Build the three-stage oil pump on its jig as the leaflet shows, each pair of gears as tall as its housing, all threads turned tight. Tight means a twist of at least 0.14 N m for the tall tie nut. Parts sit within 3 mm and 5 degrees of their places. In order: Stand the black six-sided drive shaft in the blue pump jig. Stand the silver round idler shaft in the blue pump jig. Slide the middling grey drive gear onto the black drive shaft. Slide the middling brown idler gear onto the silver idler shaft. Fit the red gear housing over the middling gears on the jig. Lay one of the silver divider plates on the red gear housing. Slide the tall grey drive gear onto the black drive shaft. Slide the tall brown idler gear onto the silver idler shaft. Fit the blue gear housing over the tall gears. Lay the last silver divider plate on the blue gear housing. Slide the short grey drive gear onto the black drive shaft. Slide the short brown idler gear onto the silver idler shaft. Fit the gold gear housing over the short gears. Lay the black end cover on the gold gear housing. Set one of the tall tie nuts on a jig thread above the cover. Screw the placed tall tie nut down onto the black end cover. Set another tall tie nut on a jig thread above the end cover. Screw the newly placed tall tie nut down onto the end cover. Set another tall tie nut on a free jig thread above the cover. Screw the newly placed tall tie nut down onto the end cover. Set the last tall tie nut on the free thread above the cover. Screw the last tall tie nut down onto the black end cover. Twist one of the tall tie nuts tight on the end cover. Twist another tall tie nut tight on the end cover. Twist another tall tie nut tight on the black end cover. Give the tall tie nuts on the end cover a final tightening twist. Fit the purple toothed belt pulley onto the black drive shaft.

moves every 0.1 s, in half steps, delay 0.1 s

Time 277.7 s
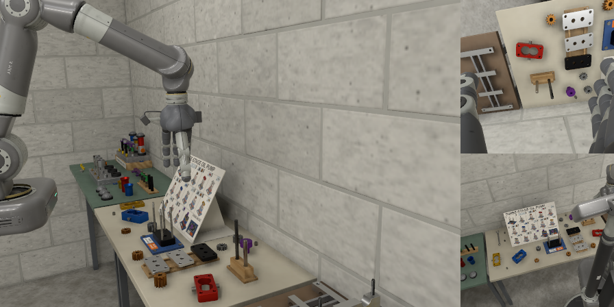C512 R466565530500600500475500597152t500408676i530590678m500590678r470590678e375458522

hold
Ri500503499r500503499
Ri500513494r500513494
Ri500520490r500520490
Ri500527483r500527483
Ri500521485r500521485
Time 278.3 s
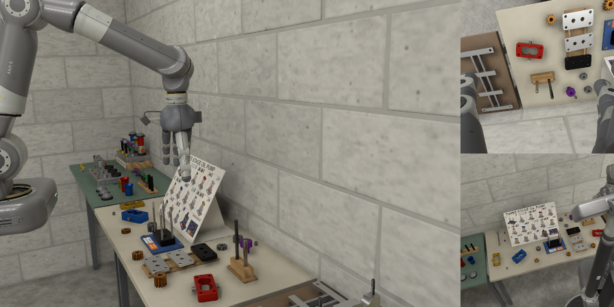C512 R466565530500600500475500597152t500408676i530606671m500590678r470606671e375458522

Ri500514489r500514489
Ri500507494r500507494
hold
hold
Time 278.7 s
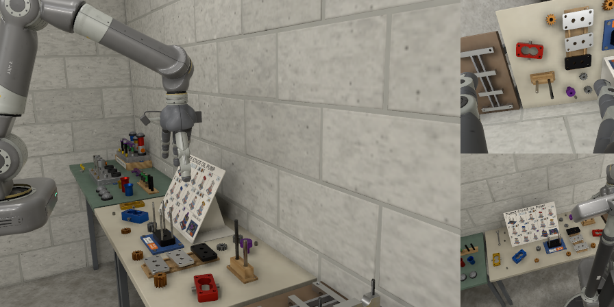C512 R466565530500600500475500597152t500407676i530624657m500590678r470624657e375458522

B500500502
B500500507
B500500515
B500500523
R499500502 B500500530
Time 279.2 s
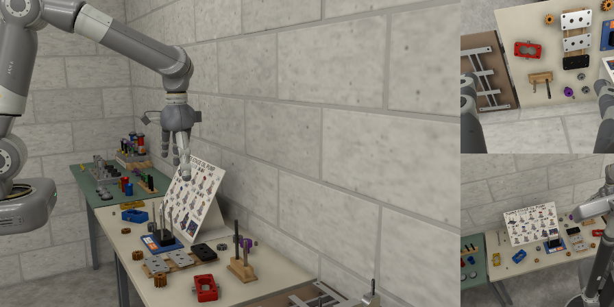C512 R465565533500600500473500596152t500407676i530625657m500590678r470625657e375458523

B500500536
B500500543
B500500549
R499500502 B500500554
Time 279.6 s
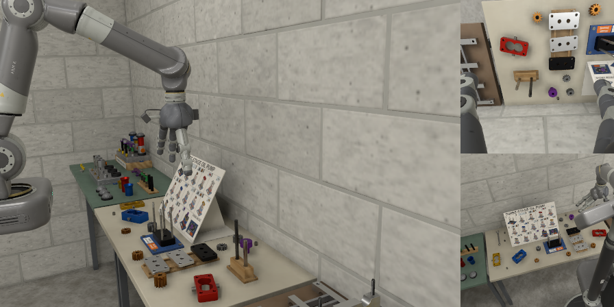C512 R463565545500600500464500593152t500407676i530625657m500590678r470625657e373458528

B500500560
B500500565
B500500568
B500500572
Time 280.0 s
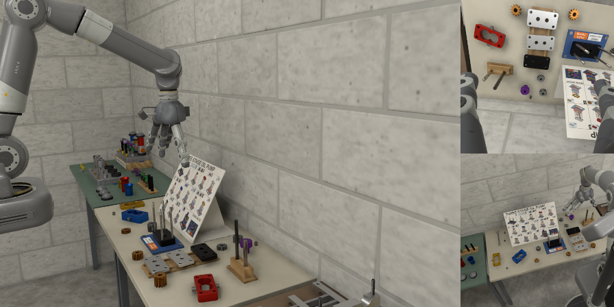C512 R453565570500600500446500584152t500407676i530625657m500590678r470625657e370458535

B500500576
R498500501 B500500578
B500500579
R500498500 B500500581
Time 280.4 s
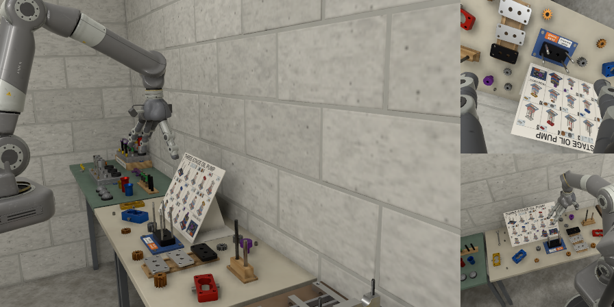C512 R439565593500600500430500572152t500407676i530625657m500590678r470625657e363458542

B500500582
R500500500 B500500581
B500500580
B500500579
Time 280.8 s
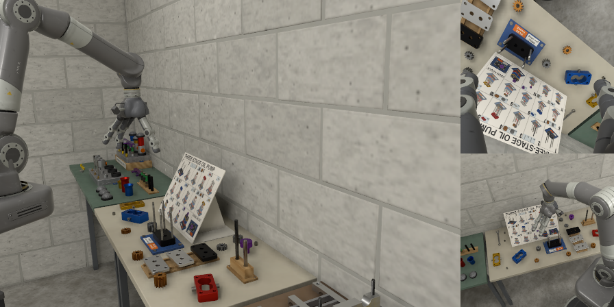C512 R412565620500600500413500549152t500407676i530625657m500590678r470625657e355458549

B500500577
B500500574
B500500571
B500500567
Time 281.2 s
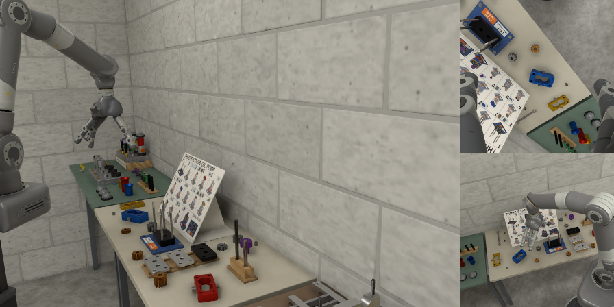C512 R384565635500600500404500527152t500407676i530625657m500590678r470625657e346458553

B500500562
B500500556
B500500551
R502500500 B500500545
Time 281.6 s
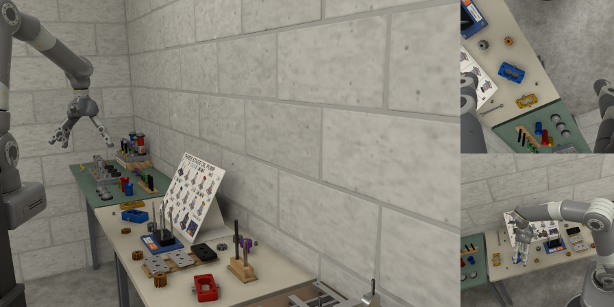C512 R362565642500600500400500510152t500407676i530625657m500590678r470625657e338458554

B500500539
R502500499 B500500532
B500500525
B500500518
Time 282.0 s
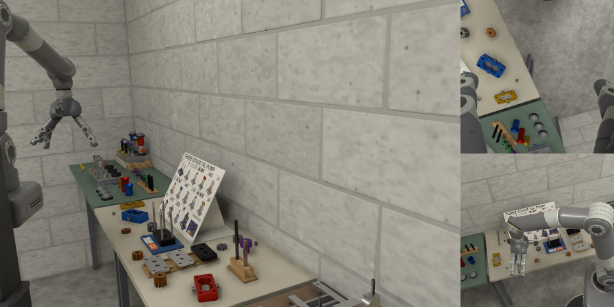C512 R343565645500600500400500495152t500407676i530625657m500590678r470625657e332458554

R502500501 B500500511
B500500503
B503500492
B507500479
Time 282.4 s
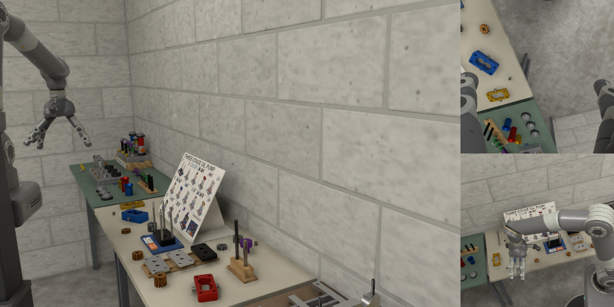C512 R338565645500600500400500491152t500407676i530625657m500590678r470625657e331458554

R503500503 B512500465
B516499453
R504500501 B520499443
B523499437
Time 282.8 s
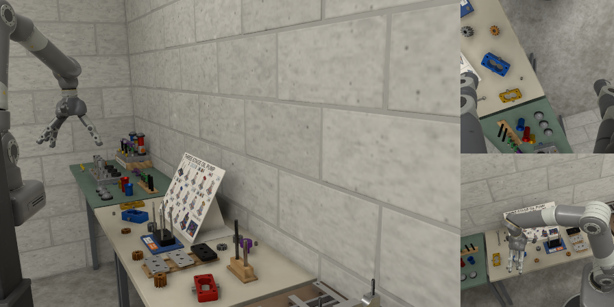C512 R351565649500600500400500501152t500407676i530625657m500590678r470625657e335458559

B525499432
B525498427
B525498427
R502500498 B525498431
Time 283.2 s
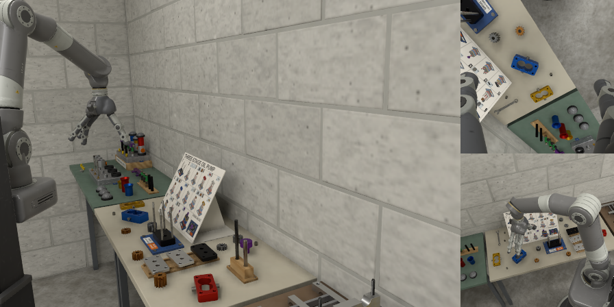C512 R380565653500600500403500522152t500407676i530625657m500590678r470625657e345458569

B523499436
B520499443
B517499452
B514499463
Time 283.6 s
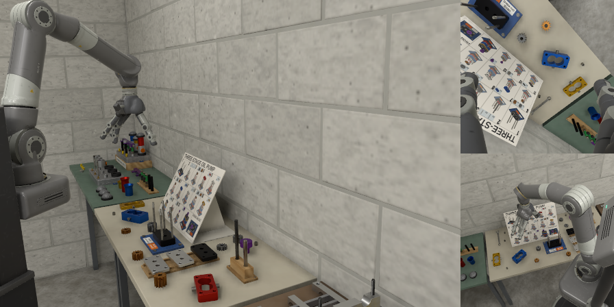C512 R408565651500600500409500541152t500407676i530625657m500590678r470625657e356458576

B509500476
R496500501 B504500490
R494498499
hold
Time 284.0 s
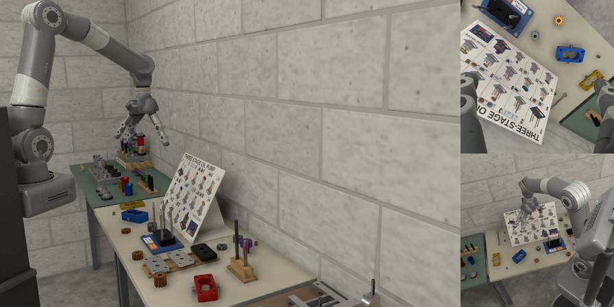C512 R419565649500600500413500549152t500407676i530625657m500590678r470625657e361458578

hold
hold
R505494495500502500500t500507500m500494500
R510490489500506500500t500512500m500488500
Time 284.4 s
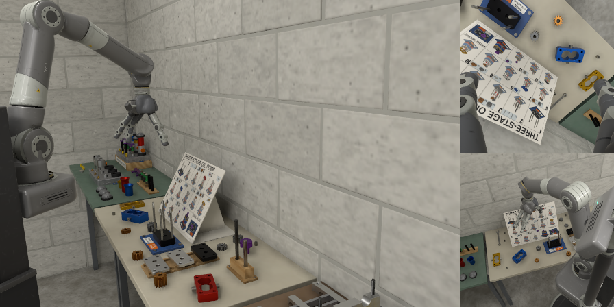C512 R418565649500600500412500548152t500407676i530625657m500590678r470625657e361458578

R518494481500510500500t500511500m500489500
R525504474500514500500t500509499m500490499
R531514466500516500500t500507499m500489499
R536518461500518500500t500507500m500489500
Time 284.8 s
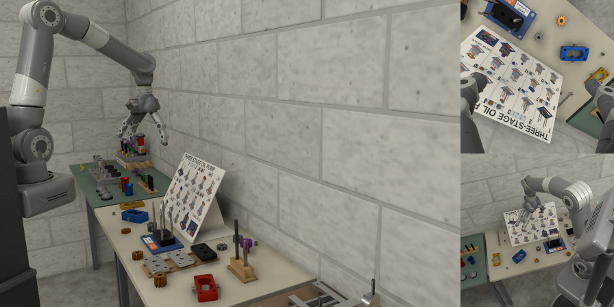C512 R421564646500600500415500553136t500419676i530625657m500578679r470625657e361457576

R537520458500520500500t500507500m500488500
R536520461500522500500t500507500m500488500
R536520461500520500500t500507500m500488500
R538520460500520500500t500508499m500488500
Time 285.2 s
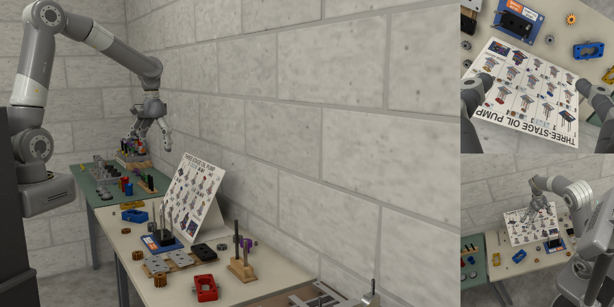C512 R430569636500600500426500567110t500428676i530625657m500562678r470625657e363458576

R538520460500520500500t500508499m500488500
R536520459500520500500t500509500m500488500
R536520459500520498500t500509500m500488500
R536520461500520498500t500510500m500488500
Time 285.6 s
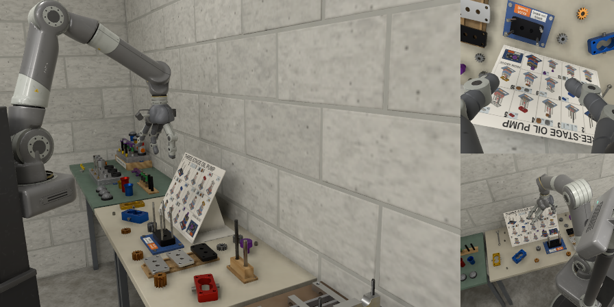C512 R438573627499600500437499578087t500437676i530625657m500547678r470625657e367458577

R536520461500520500500t500510500m500488500
R538520460500520500500t500510500m500488500
R538520460500520500500t500512500m500488500
R536518461500520500500t500512500m500489500
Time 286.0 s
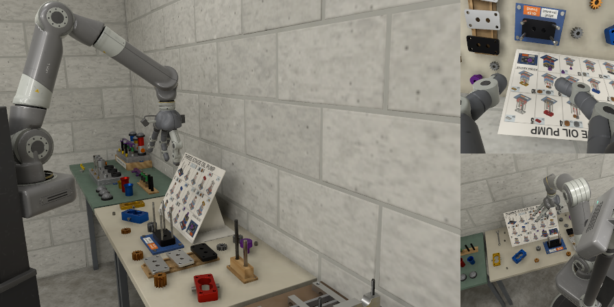C512 R446578618500600500450500587061t500448676i530625657m500532678r470625657e371460578

R536520461500520498500t500512500m500495500
R538520460500520498500t500512500m500496500
R536520461500520500500t500512500
R536520461500520500500t500512500
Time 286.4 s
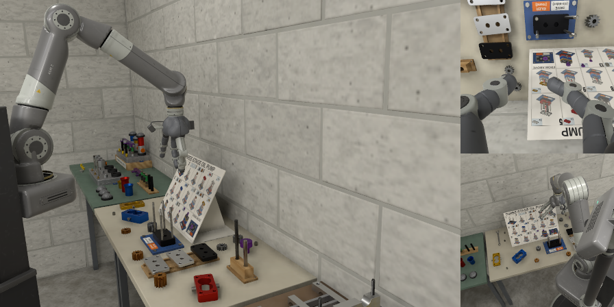C512 R455582609500600500465500594039t500462676i530625657m500523678r470625657e376462580

R538520460500520498500t500502500m500498500
R537520458500520498500t500505498i500497503m500490497r500497503
R536520459500520500500t500504500i500501500m500501500r500501500
R536520461500520500500t500505500m500503500
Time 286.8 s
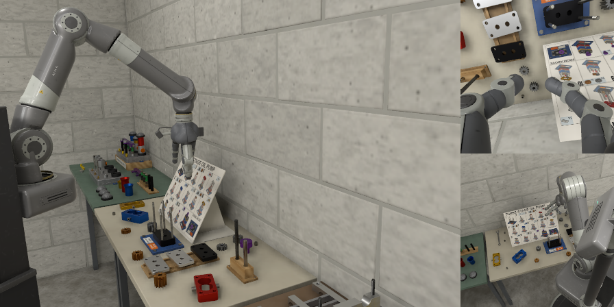C512 R463587600500600500480500598026t500470676i530624657m500519678r470624657e382464582

R536520461500520500500i500501499m500505501r500501499
R536520461500520498500t500502499i500499500m500496499r500499500e529518512
R538520460500520498500t500506498i500497503m500487496r500497503
R536520461500518500500t500502500i500502498m500498500r500502498
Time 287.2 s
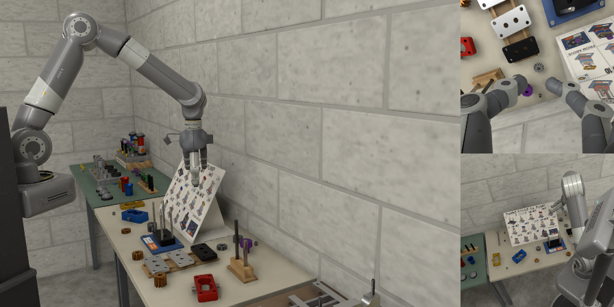C512 R471592591500600500496500600023t500475676i530623659m500520677r470623659e389468584

R537520458500520500500t500500501i500505496m500505502r500505496
R536520461500520498500i500503497r500503497
R536520461500520498500i500501499m500505501r500501499
R536518461500520500500i500501499r500501499
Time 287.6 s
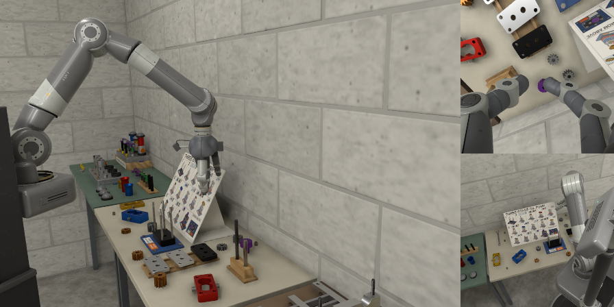C512 R480596582500600500511500599020t500476676i530624657m500519678r470624657e397473584

R538518460500520500500
R536520461500520498500
R536520459500520498500
R536520461500520500500
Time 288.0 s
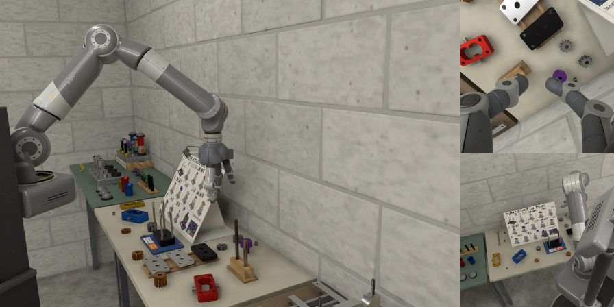C512 R488601574500600500527500596023t500476676i530623658m500522678r470623658e405478584

R538522460500520500500
R536520461500520498500
R534520461500520498500e532530497
R534518461500518498500e534532494
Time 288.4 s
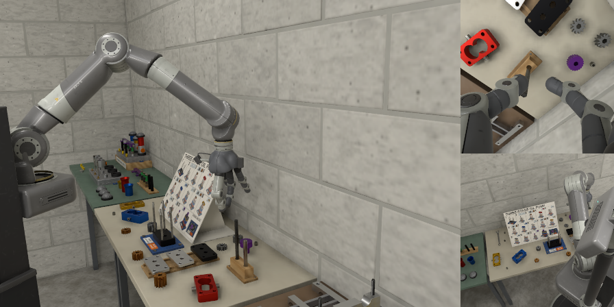C512 R496605565499600500542500591023t500476676i530623658m500522678r470623658e414485582

R533518464500516500500e531530491
R528516469502514500500
R517508484500508498500
R505502495500504498500
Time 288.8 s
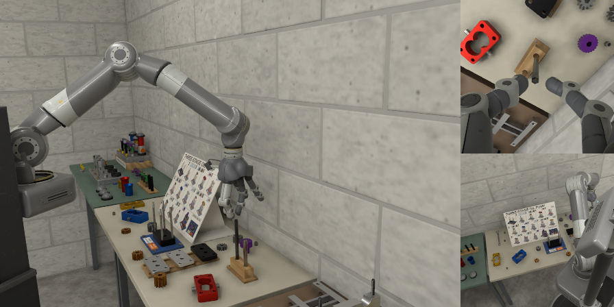C512 R503609557499600500553500585023t500476676i530623658m500522678r470623658e421492580

R499498502
hold
hold
hold
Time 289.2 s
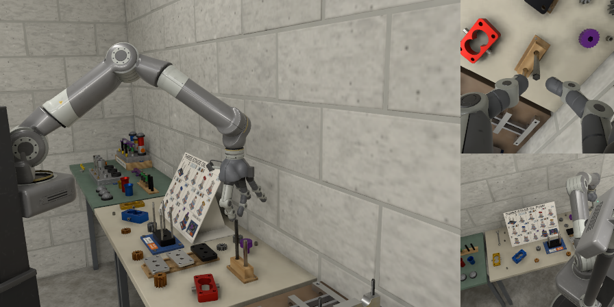C512 R504609556500600500555500584023t500476676i530623658m500522678r470623658e421492580

R498520500
R498542500500498500500
R498556500
R500558500
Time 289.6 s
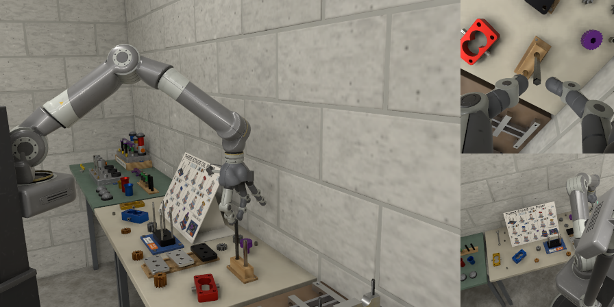C512 R504614556500600500554500584023t500476676i530623658m500522678r470623658e422494580

R498560499
R498558499
R500554500
R500546500
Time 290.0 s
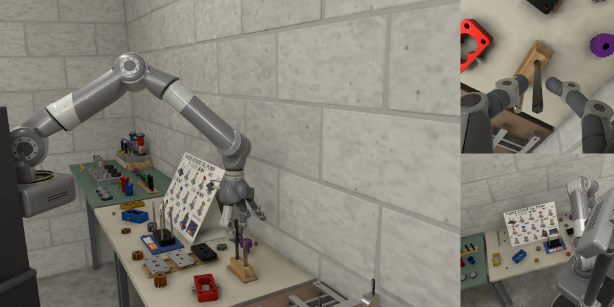C512 R503628556500600500554500584023t500476676i530623658m500522678r470623658e427501579

R500526500
R500506500
hold
Rt500504500i500501499m500496500r500501499
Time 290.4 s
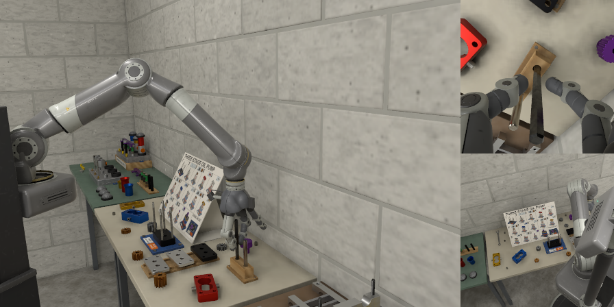C512 R504634556500600500554500584023t500476676i530623658m500522678r470623658e429504579

R500500500t500505500m500495500
Rt500505500m500495500
Rt500505500m500495500
Rt500505500m500495500
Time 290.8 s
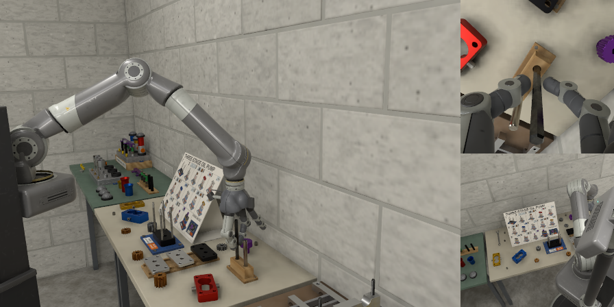C512 R504634556500600500554500584014t500480676i530623659m500517678r470623659e429504579

Rt500505500m500495500
Rt500501500m500499500
Rt500508496i500500499m500487494r500500499
Rt500516493i500497503m500474487r500497503
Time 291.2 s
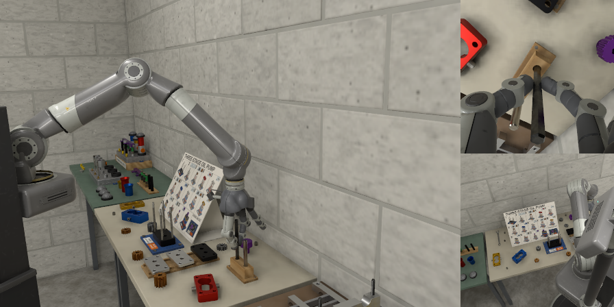C512 R504634556500600500554500584008t500483676i530622659m500515679r470622659e429504579

Rt500521489i500494505m500467481r500494505
Ri500493506m500468482r500493506
Rt500521490i500492506m500468482r500492506
Ri500493505r500493505
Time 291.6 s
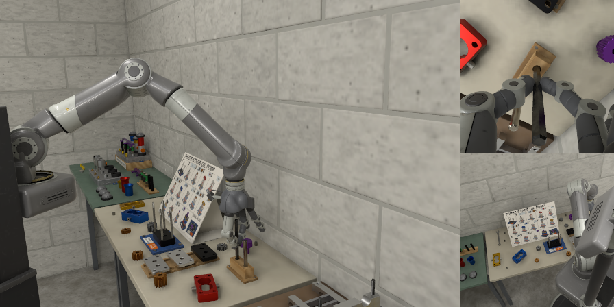C512 R504634556500600500554500584005t500485675i530615665m500513677r470615665e429504579

Ri500496503r500496503
hold
hold
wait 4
R500480500
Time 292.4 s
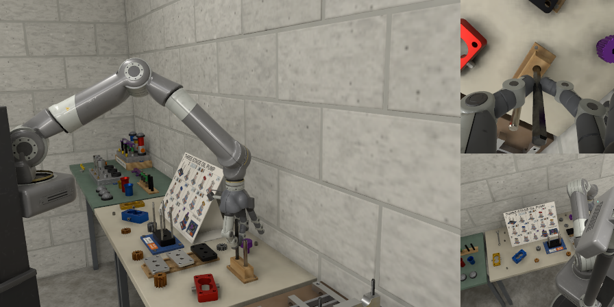C512 R504634556500600500554500584004t500485675i530609670m500513677r470609670e429504579

R500462500e485482508
R497454503
R494456508
R486464520
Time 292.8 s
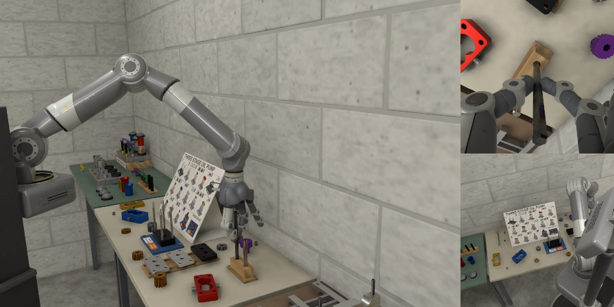C512 R503626557500600500554500584004t500485675i530609670m500513677r470609670e427501580

R477478532
R471486542
R470490546
R471490544
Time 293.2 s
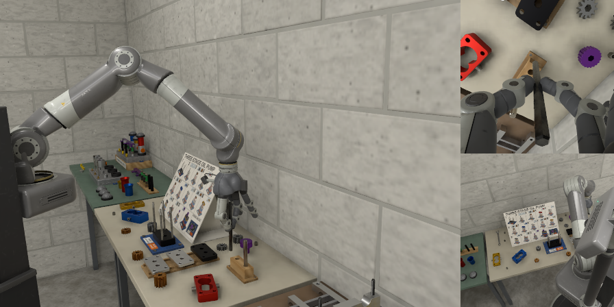C512 R498622564500600500554500584004t500485675i530609670m500513677r470609670e421495583

R474492537
R485494522
hold
hold
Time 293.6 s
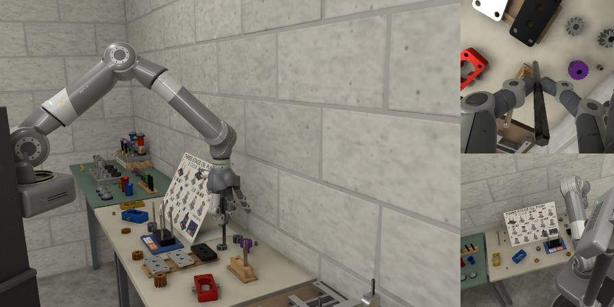C512 R493620571500600500554500584004t500485675i530609670m500513677r470609670e417491587

hold
R489474507500502500500
R477448518
R462438530500504500500
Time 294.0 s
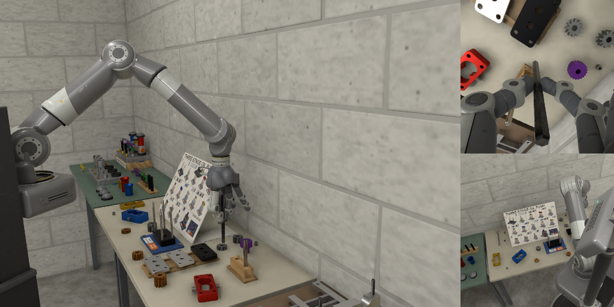C512 R492616572500600500555500584004t500485675i530609670m500513677r470609670e415490588

R448444539500508500500e439454520
R438450552502508500500e431454520
R431454555502508500500
R427456556500510500500
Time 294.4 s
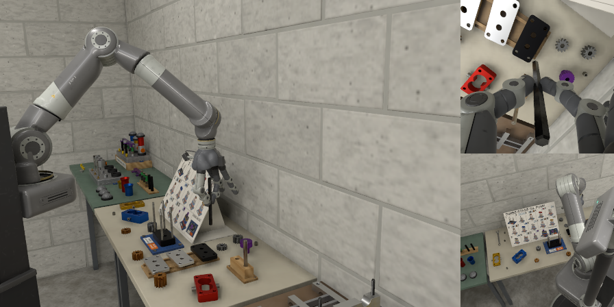C512 R480604581501600501559498581004t500485675i530609670m500513677r470609670e402479591

R429456556500510500500
R431456555500508502500
R429458556500508502500
R429466556502510500500
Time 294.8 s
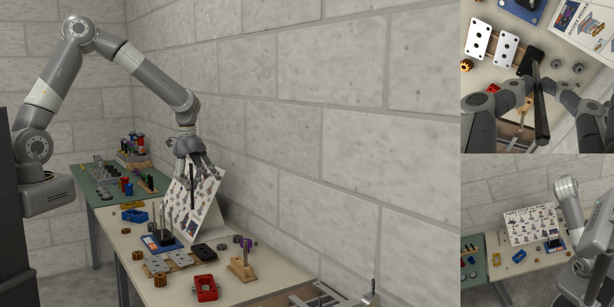C512 R464595594502600502565497576004t500485675i530609670m500513677r470609670e384469591

R429478556502510500500
R427496556500508502500
R427512558500508500500e456490506
R429528558500510500500
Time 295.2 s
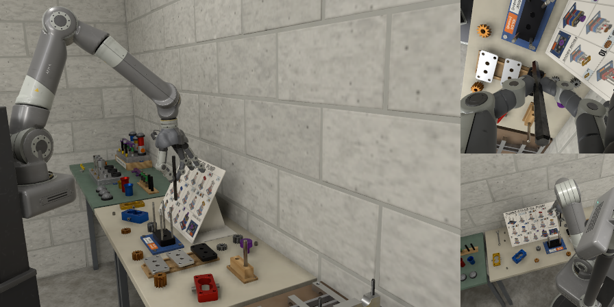C512 R448592606503600502570496571004t500485675i530609670m500513677r470609670e371463587

R432538553502508500500
R446552541502506500500
R462564530
R479578517500502502500
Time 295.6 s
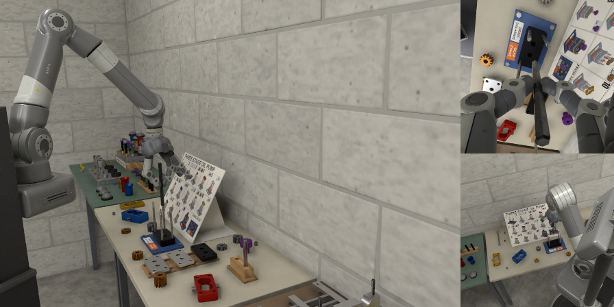C512 R435602617504600503574495567004t500485675i530609670m500513677r470609670e365463592

R492586508
R500584500502502500500
R501572498
R500542498
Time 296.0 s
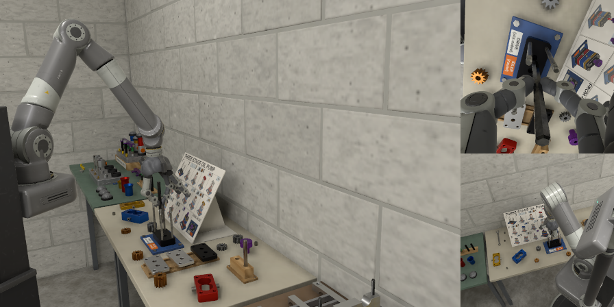C512 R433621619504600502575496566004t500485675i530609670m500513677r470609670e372470603

hold
hold
hold
R502508500
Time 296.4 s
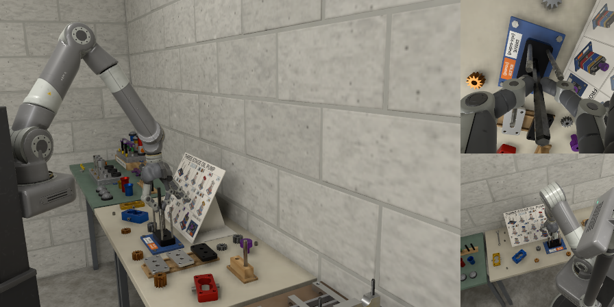C512 R433624619504600503575495566004t500485675i530609670m500513677r470609670e376473605

R501516498
R501516498
R500514498
R500512500
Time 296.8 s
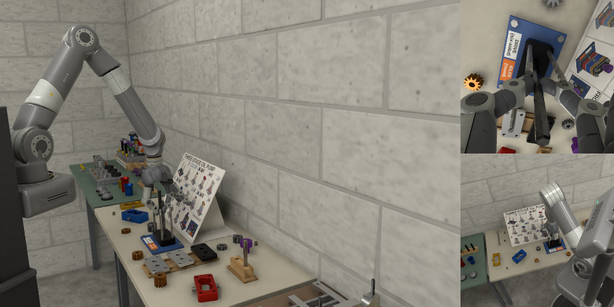C512 R433627618504600503575495566004t500485675i530609670m500513677r470609670e378474606

R500510500
hold
hold
hold
